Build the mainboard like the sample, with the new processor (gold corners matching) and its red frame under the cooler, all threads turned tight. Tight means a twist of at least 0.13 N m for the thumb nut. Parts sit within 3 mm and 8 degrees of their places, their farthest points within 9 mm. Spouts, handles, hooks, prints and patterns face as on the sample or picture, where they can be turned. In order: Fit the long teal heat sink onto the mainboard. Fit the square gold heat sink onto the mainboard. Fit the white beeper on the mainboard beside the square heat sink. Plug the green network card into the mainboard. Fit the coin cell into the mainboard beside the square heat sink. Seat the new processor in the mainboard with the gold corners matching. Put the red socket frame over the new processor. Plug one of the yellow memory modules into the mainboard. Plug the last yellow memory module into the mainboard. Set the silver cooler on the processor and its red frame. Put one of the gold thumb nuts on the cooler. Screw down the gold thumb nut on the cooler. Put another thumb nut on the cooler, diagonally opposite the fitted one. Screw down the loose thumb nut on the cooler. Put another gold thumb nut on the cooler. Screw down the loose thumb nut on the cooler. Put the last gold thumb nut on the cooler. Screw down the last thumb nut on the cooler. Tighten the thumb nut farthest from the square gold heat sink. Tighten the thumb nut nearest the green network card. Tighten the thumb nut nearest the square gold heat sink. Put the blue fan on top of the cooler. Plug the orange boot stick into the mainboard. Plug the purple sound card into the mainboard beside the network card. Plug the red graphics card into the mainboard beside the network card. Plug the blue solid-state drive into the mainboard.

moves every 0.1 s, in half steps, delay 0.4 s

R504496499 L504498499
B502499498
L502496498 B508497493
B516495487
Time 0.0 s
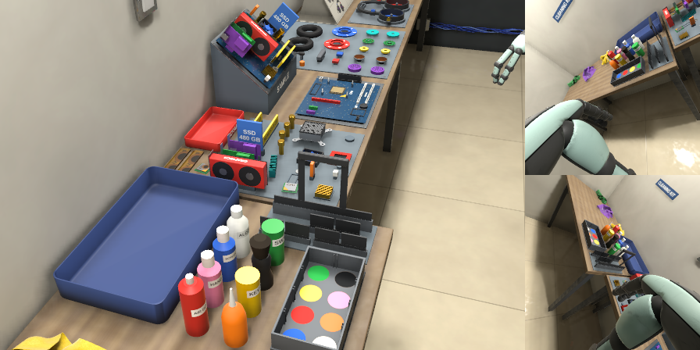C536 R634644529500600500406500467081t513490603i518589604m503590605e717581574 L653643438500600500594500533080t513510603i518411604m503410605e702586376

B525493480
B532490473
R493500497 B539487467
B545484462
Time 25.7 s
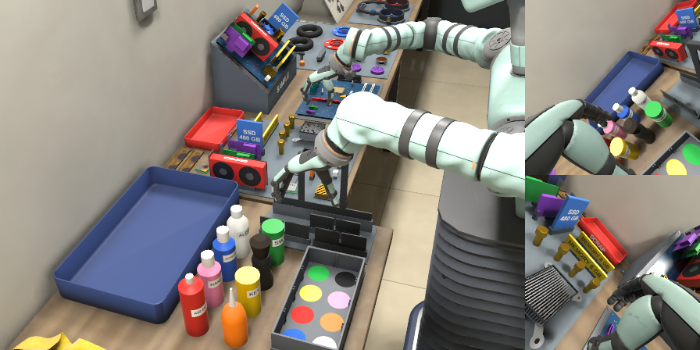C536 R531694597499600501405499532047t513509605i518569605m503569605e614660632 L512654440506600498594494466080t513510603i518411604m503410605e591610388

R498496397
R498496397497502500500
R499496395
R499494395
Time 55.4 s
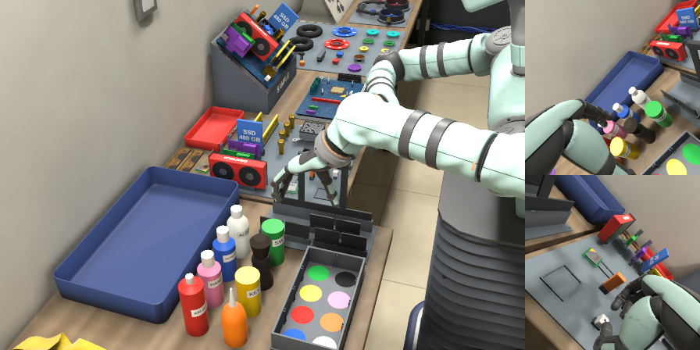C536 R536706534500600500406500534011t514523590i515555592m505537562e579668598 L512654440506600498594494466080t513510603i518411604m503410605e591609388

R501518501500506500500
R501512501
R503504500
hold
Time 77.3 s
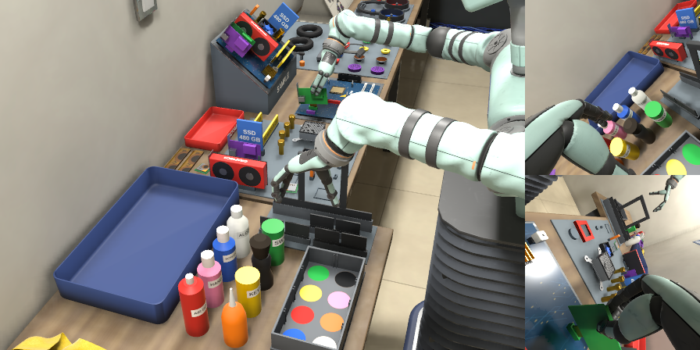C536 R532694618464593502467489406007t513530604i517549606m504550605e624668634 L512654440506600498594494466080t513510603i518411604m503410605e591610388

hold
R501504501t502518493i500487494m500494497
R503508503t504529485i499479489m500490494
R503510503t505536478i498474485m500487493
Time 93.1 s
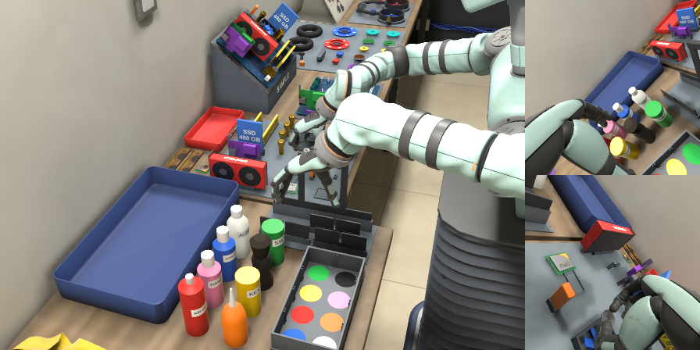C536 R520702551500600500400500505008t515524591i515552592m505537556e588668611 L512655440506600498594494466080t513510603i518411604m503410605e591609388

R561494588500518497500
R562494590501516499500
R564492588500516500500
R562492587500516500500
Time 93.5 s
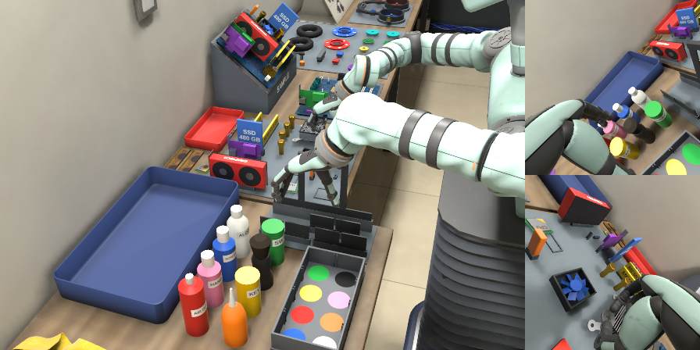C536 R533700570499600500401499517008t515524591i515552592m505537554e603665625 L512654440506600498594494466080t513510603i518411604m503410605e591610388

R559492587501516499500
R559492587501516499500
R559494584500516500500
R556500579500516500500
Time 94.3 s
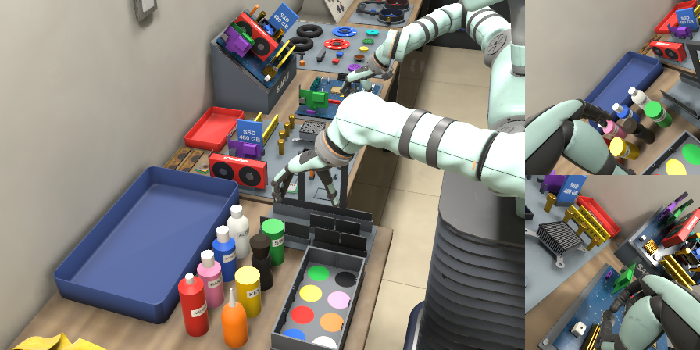C536 R559698609499600500409499540008t515524591i515552592m505538554e644646640 L512654440506600498594494466080t513510603i518411604m503410605e591610388

R504528501500502500500
R503514497
hold
hold
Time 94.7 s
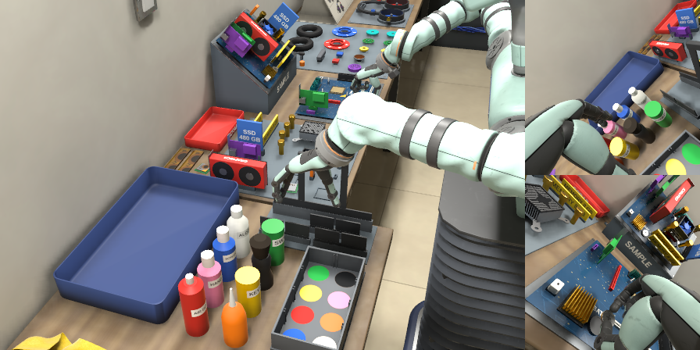C536 R567704620500600500411500547008t515524591i515552592m505538554e654638638 L512654440506600498594494466080t513510603i518411604m503410605e590610388

hold
hold
hold
R500496500
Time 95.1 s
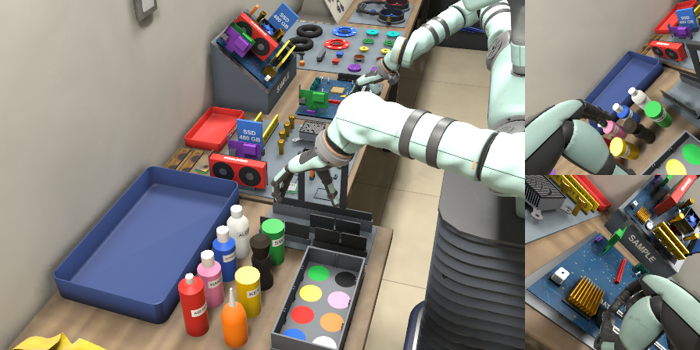C536 R567708620500600500412500547008t515524591i515552592m505538554e653641639 L512654440506600498594494466080t513510603i518411604m503410605e591610388

hold
R501498499
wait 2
R500498500500506500500
R499502501500512500500
R499504501
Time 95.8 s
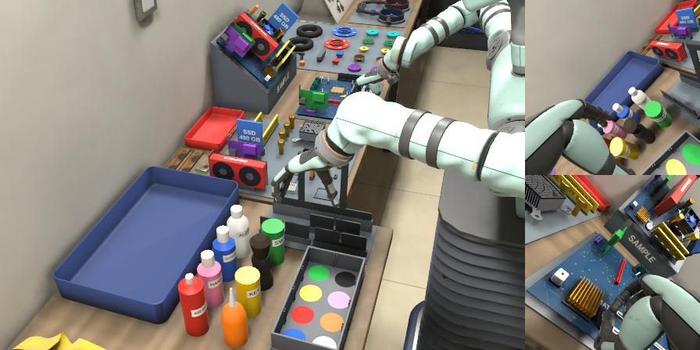C536 R567708620500600500412500547008t515524591i515552592m505538554e653641639 L512654440506600498594494466080t513510603i518411604m503410605e591610388

R501504501
R503502500
R503502500
R501502499
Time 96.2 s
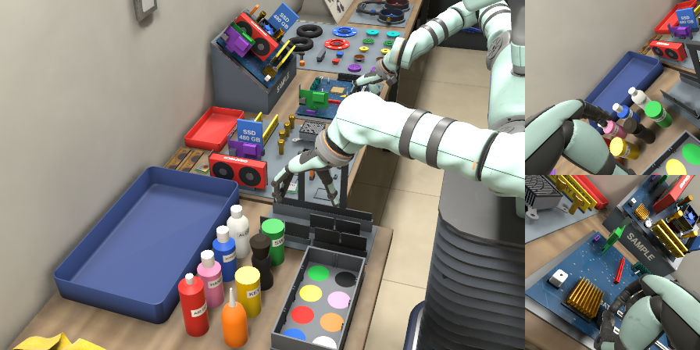C536 R567708620500600500414500551008t515524591i515552592m505538554e652643639 L512654440506600498594494466080t513510603i518411604m503410605e591610388

hold
R503500500500502500500
hold
hold
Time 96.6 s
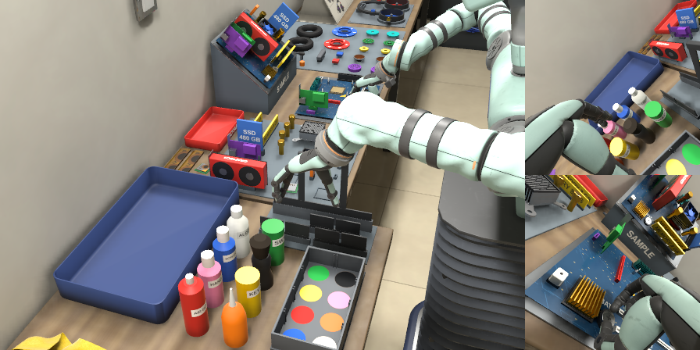C536 R567710620500600500414500552008t515524591i515552592m505538554e652644639 L512654440506600498594494466080t513510603i518411604m503410605e591610388

Rt500502499i501497499
Rt500501500i500499500
Rt500499500i500501500
Rt500498500
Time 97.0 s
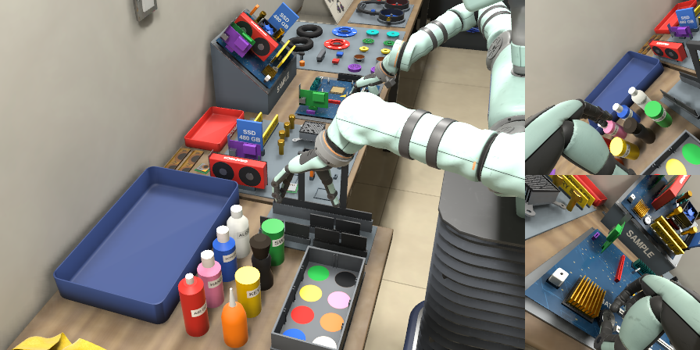C536 R567710620500600500415500553008t515524591i515552592m505538554e652644639 L512654440506600498594494466080t513510603i518411604m503410605e590610388

Rt500497500i500503500
Rt500497500
Rt499495500i499506500
Rt500497500i499505500
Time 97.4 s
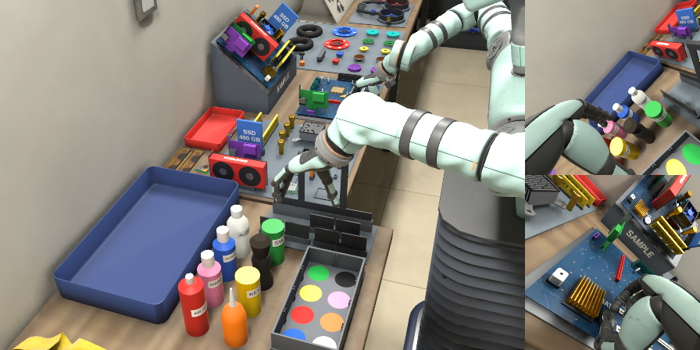C536 R567710620500600500415500553009t515524591i515552592m505538554e652644639 L512654440506600498594494466080t513510603i518411604m503410605e590610388

Rt500499500i499504500m500499503
Rt500501500m500500505
R500496500m500499506
Rm500500505
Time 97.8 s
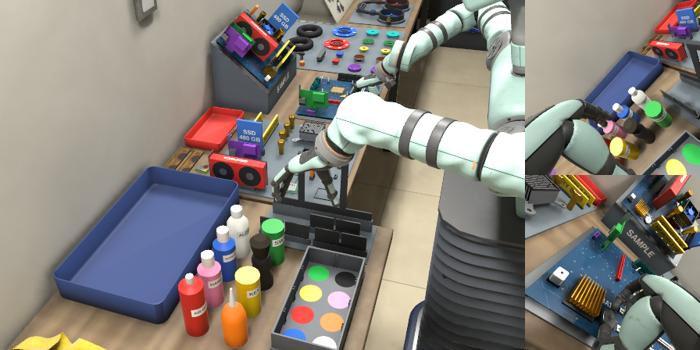C536 R567710620500600500415500553015t514519591i515556591m505538554e652644639 L512654440506600498594494466080t513510603i518411604m503410605e591610388

R501494499t500503500i500497500m500500504
R504488498t501505500i501495500
R506484500
R504488498t500503500i500495500
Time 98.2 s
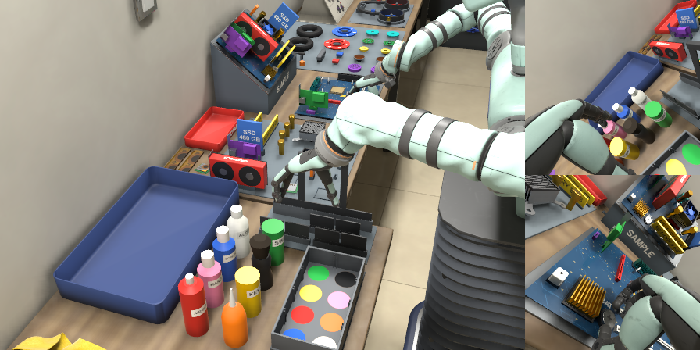C536 R567710620500600500415500553016t514519591i514559591m505537559e652644639 L512654440506600498594494466080t513510603i518411604m503410605e591610388

Rt500502500i500495500
Ri501495500
Rt500502500i501495500
Rt500503500i501495500
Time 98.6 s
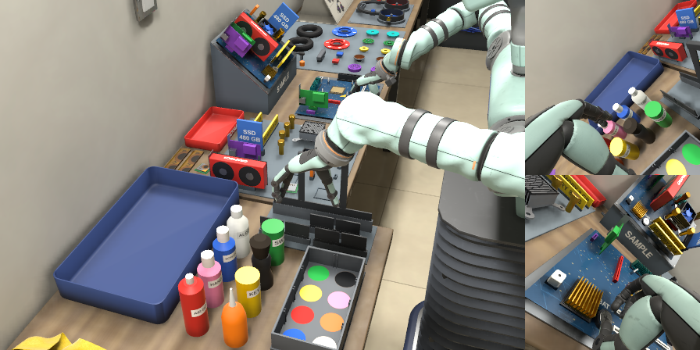C536 R567708620500600500415500553010t515524591i515555592m505537562e652643639 L512654440506600498594494466080t513510603i518411604m503410605e591610388

Rt500503500i500495500
Rt500503500i500495500
Rt500504500i500496500
Rt500504500
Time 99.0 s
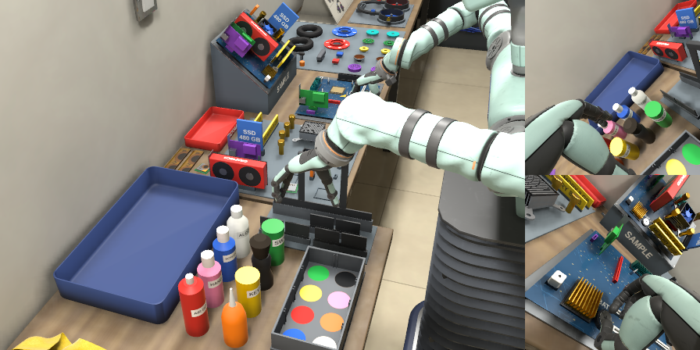C536 R567708620500600500415500553005t515526591i516549592m505537562e652643639 L512654440506600498594494466080t513510603i518411604m503410605e591610388

Rt500504500
R501500501t500505500
R501502501t500505500
R503504500t500501499i500499499
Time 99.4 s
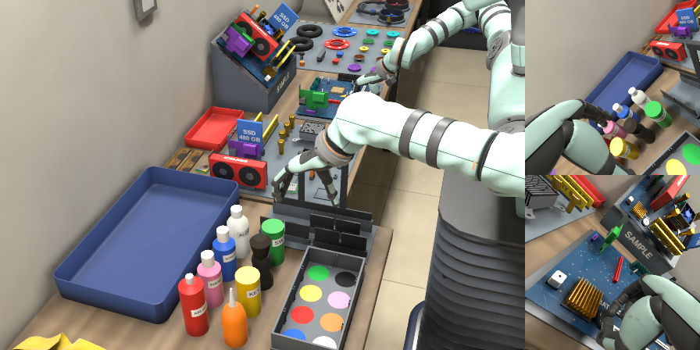C536 R567708620500600500415500553000t515530591i516544592m505537562e652643639 L512654440506600498594494466080t513510603i518411604m503410605e591610388

R503506500t500502498i501496498m500500499
R503506500m500500497
R503508500t501505497i501495497
R503512500t502510495i502490494m500500497
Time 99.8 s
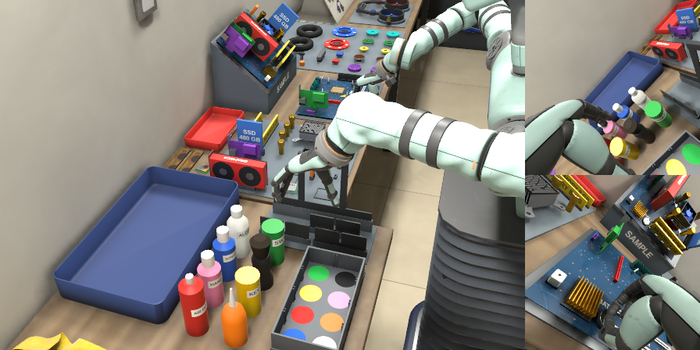C536 R567709620500600500415500553000t515534591i516544592m505537562e652643639 L512654440506600498594494466080t513510603i518411604m503410605e591610388

R503514500t503515491i503486490m500500497
R503516500
R503520500i503487491m500500497
R503524500
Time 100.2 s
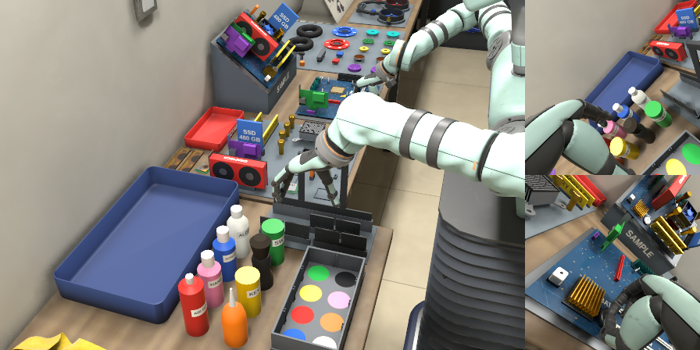C536 R567710620499600500415499553000t514534590i516542591m505537560e652644639 L512654440506600498594494466080t513510603i518411604m503410605e591610388

R503526500m500500498
R503526500498500496500i503487492m500500498
Rm500500498
Rm500500498
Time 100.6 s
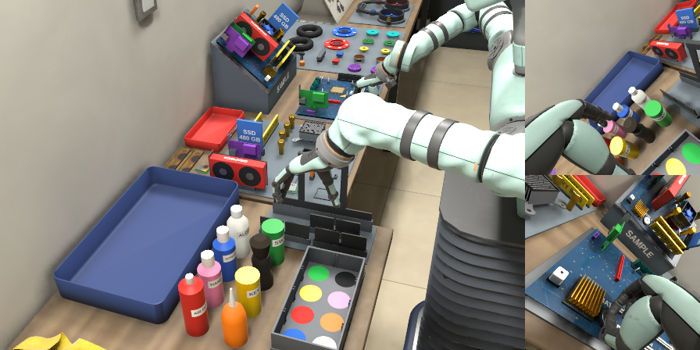C536 R567710620499600501415499553000t515534589i516542590m506537557e652645639 L513654440506600498594494466080t513510603i518411604m503410605e590610388

Rm500501498
R503524500t503514493
R503508500t502509496i502492496m500500501
R504490498t501500499i500502500m500498504
R501472496t500494501i499509502m500500506
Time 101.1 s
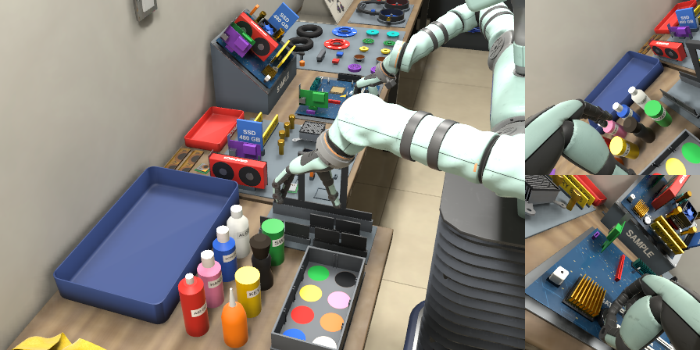C536 R567710620499600501415499553000t515534589i516542589m506537554e652645639 L513655440506600498594494466080t513510603i518411604m503410605e590610388

R496454489500498500500t500496501i499506502m500500505
R485454465501496501500t500492502i499509502m500500503e475496502
R469464441501494501500t499489501i498511500m500500504e452532506
R454474422500492500500t499484501i498516500e424560502
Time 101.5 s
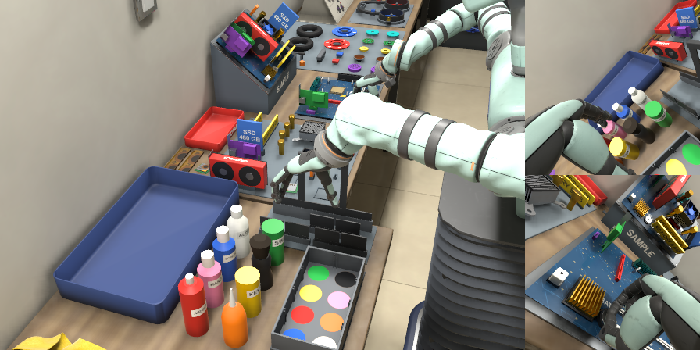C536 R567709620501600500415501553000t515534589i516543590m506536555e652644639 L512655441506600498594494466080t513510603i518411604m503410605e590610388

R446482413499492499500
R443486407500492500500t499492500
R446486404500490500500
R447484405500490500500
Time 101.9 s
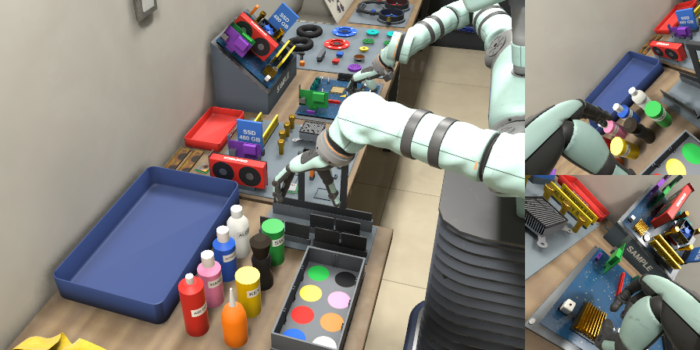C536 R562700611500600500413500550010t514524591i515555592m506537560e647644640 L513654440505600498594494466080t513510603i518411604m503410605e591610388

R448486408499492501500
R446486407499492501500
R446484407499490501500
R448484408500490500500
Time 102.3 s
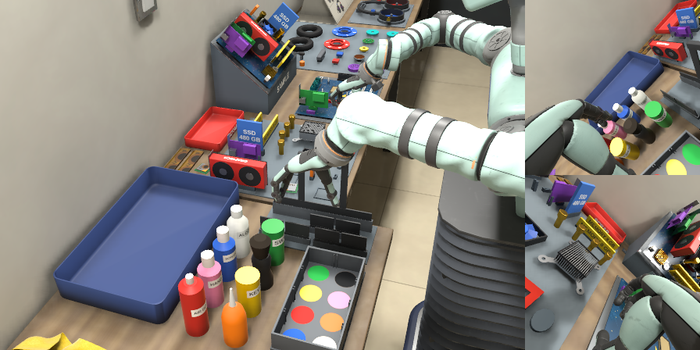C536 R549698591501600500410501544025t513514591i513565592m506537562e624657636 L512654440506600498594494466080t513510603i518411604m503410605e591609388

R448486408500492500500
R446486407499492501500
R448484408499490501500
R448484408499490501500
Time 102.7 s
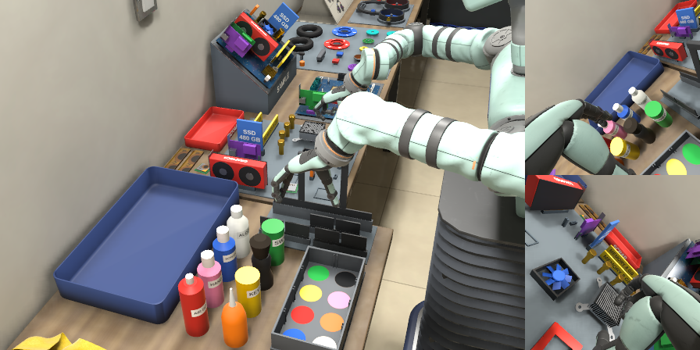C536 R537695570501600500407501538025t513513591i513565592m506537562e602660625 L512654440506600498594494466080t513510603i518411604m503410605e591609388

R446486410499492501500
R446490410497492503500
R449496412497490503500
R457520428499492501500
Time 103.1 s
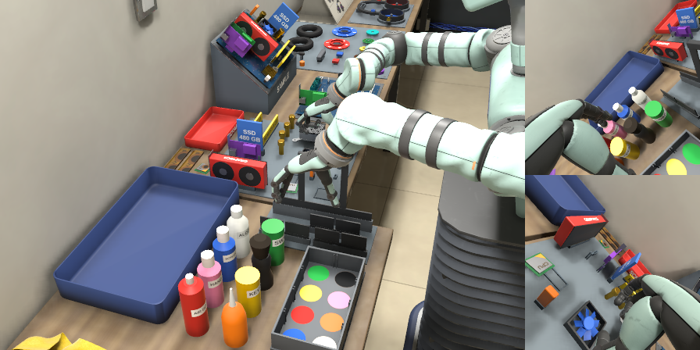C536 R524692549501600501405501531025t513513591i513565592m506537562e584659609 L512654440506600498594494466080t513510603i518411604m503410605e591609388

R467546444499494501500
R481560470
R492562491
R500550500
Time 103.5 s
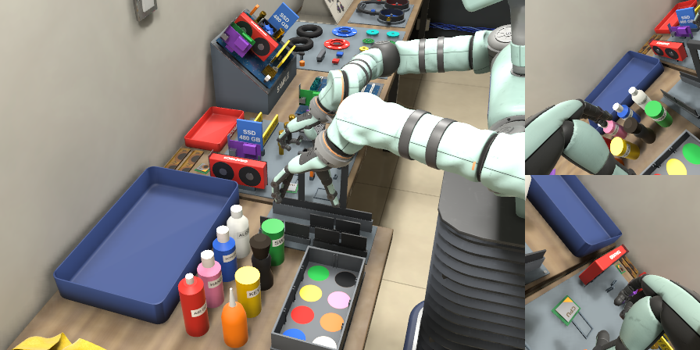C536 R512691529501600501403501525025t513513591i513565592m506537562e573658590 L512654440506600498594494466080t513510603i518411604m503410605e591609388

R503532503
R503516503
hold
hold
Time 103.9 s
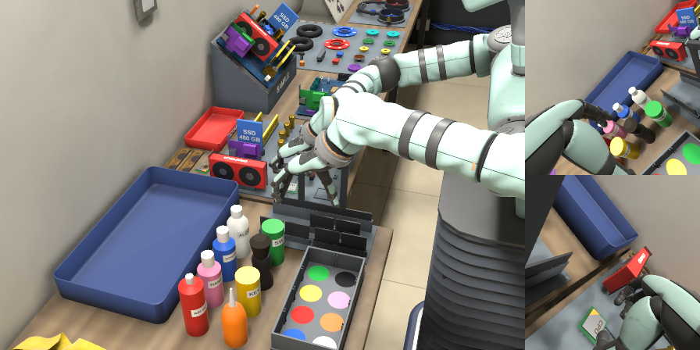C536 R508704523501600501403501523025t513513591i513565592m506537562e571664581 L512654440506600498594494466080t513510603i518411604m503410605e591609388

hold
hold
hold
R503496503
hold
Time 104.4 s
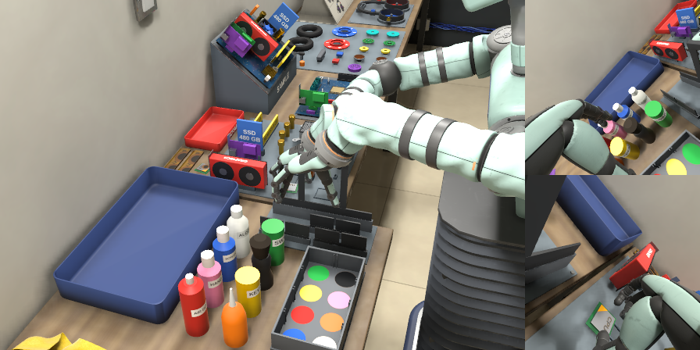C536 R508708523501600500403500523025t513513591i513565592m506537562e572667581 L512654440506600498594494466080t513510603i518411604m503410605e591609388

R503496503
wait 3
R501510501
R501522501
R501520501499500501500
R501514501
hold
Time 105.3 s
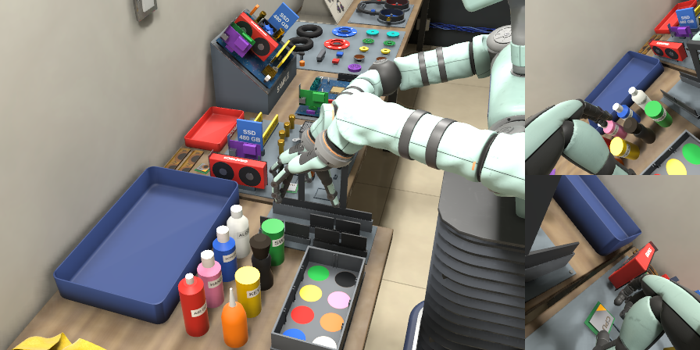C536 R508708523500600500403500523025t513513591i513565592m506537562e572667581 L512654440506600498594494466080t513510603i518411604m503410605e591609388

hold
R503496500t500503500i500497500
Rt501505500i501495500
Ri501495500
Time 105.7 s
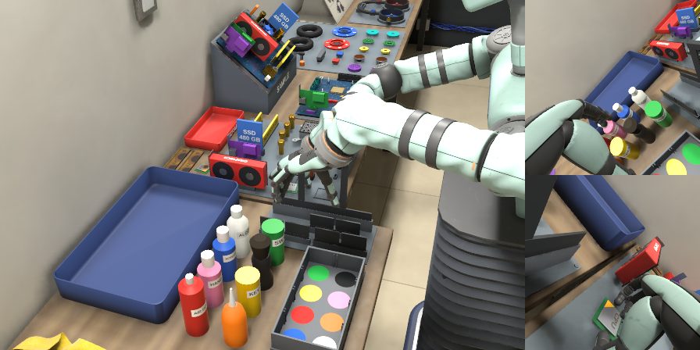C536 R508713524500600500403500523025t513513591i513565592m506537562e573670581 L512655440506600498594494466080t513510603i518411604m503410605e591609388

Ri501495500
Rt500498499i500498499
Rt499502499i500496498m500500499
Rt500505498i501493497m500500497
Rt500507498i501493497
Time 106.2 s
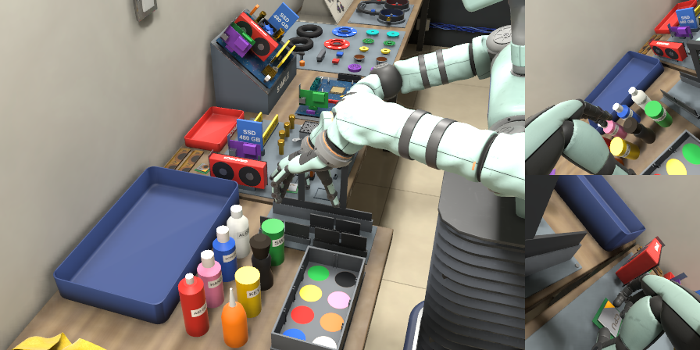C536 R508712523500600500403500523020t514517591i514562592m506537562e573670581 L512654440506600498594494466080t513510603i518411604m503410605e591609388

Rt500508498i501491498m500500497
R503486500i501491497m500500497
R501474501
R501454501t500509498m500500497
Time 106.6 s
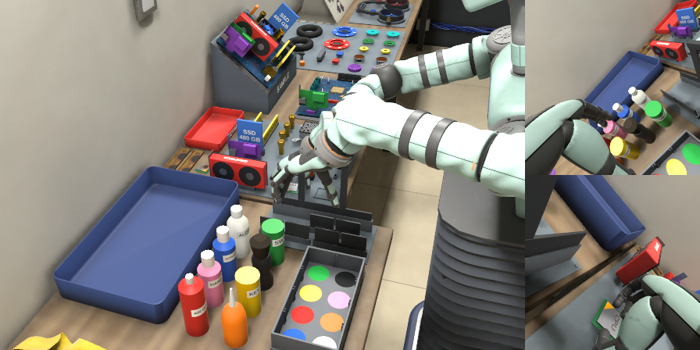C536 R508713523500600500403500523021t514515591i514561591m506537561e573670581 L512655440506600498594494466080t513510603i518411604m503410605e591609388

R503434503
R505418507500498500500
R508410512501494501500t501509497m500500498
R515420534501488501500
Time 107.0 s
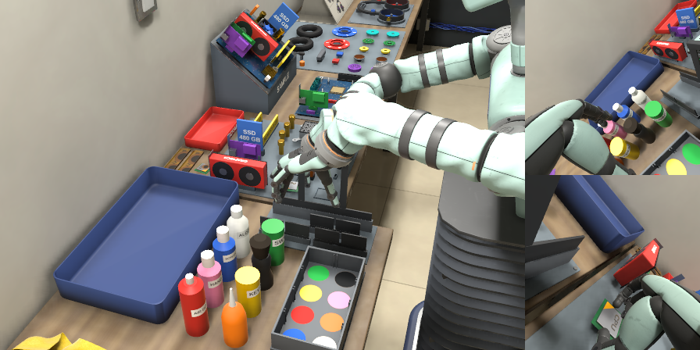C536 R508710523500600500403500523021t514516591i514561592m506537557e573669581 L512654440506600498594494466080t513510603i518411604m503410605e591609388

R522438560500480500500
R529464582499474499500
R534486597499470499500
R538498603501466499500
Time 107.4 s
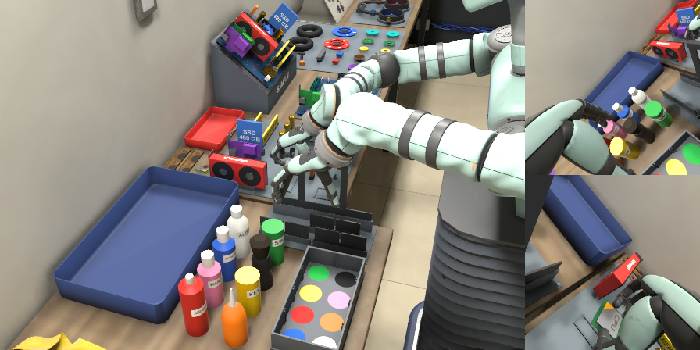C536 R509694525499600500402499521021t514516591i514561592m506537555e571661583 L512655440506600498594494466080t513510603i518411604m503410605e591609388

R538502603501464499500
R538502603500466500500
R536502604500466500500
R536500604501466499500
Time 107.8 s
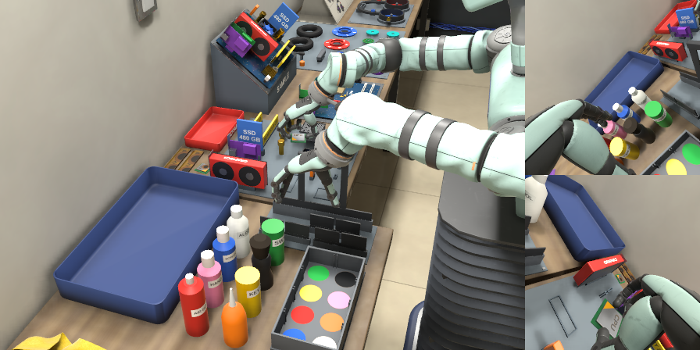C536 R514685541499600499400499503021t514516591i514561592m506537554e579660601 L512655440506600498594494466080t513510603i518411604m503410605e591609388

R538500603501466499500
R538500603500466500500e571510544
R536502601500466500500
R536502601501466499500
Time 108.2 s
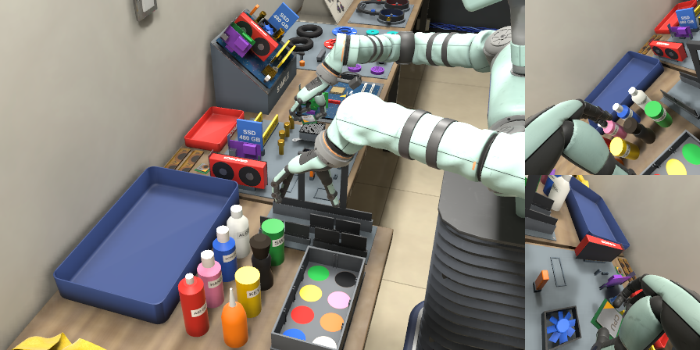C536 R522686563499600500403499476021t514516591i514561592m506537554e595663620 L512654440506600498594494466080t513510603i518411604m503410605e591609388

R536498601501466499500
R536500601500466500500
R536500601500466500500
R536500598501466499500
